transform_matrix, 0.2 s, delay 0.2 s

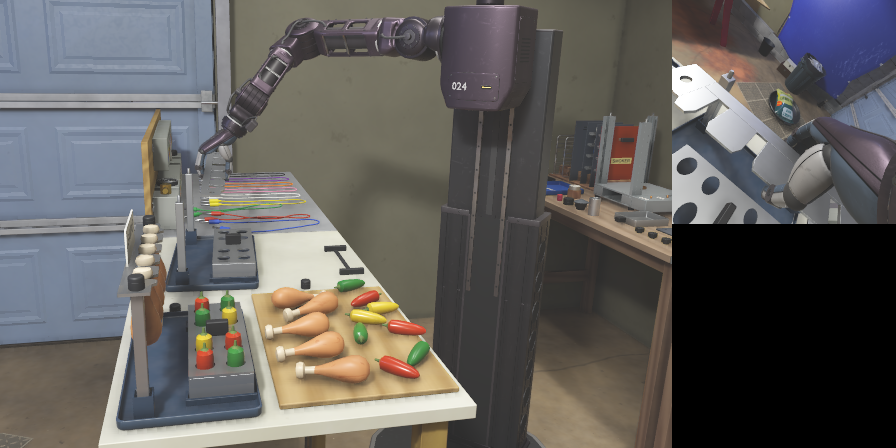R 380 -535 225, -4 1 -100, 69 -72 -3, 33, tips 13 13 104, 18 62 105, 3 55 105, -10 59 102, -24 66 92. Base. Camera 1515 524 535, -82 -51 -27, -54 84 2
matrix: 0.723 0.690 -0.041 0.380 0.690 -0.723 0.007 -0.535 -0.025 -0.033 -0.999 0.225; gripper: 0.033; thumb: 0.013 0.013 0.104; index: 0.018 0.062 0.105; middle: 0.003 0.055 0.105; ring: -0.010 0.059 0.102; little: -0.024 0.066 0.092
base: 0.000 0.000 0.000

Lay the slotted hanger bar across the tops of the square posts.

matrix: 0.720 0.694 -0.007 0.402 0.693 -0.717 0.080 -0.561 0.050 -0.063 -0.997 0.224; gripper: 0.018; thumb: 0.013 0.037 0.099; index: 0.018 0.049 0.103; middle: 0.004 0.050 0.103; ring: -0.010 0.057 0.101; little: -0.024 0.065 0.092
